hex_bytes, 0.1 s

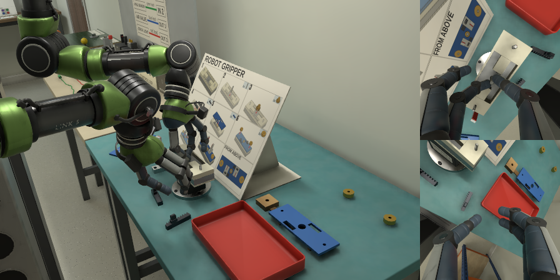R -107 452 699, 46 87 16, 86 -39 -34, 29, tips 0 -24 145, 12 23 147, -12 23 147. L -85 479 887, 17 98 -3, -58 7 -81, 17, tips 0 12 145, 12 -40 147, -12 -4 144. Base. Camera 584, -3 45 89, 100 7 0

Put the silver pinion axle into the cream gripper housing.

800800800800800800C41800800800800800800800800800800800800800800800C1C80083380D800800800800800800800800800
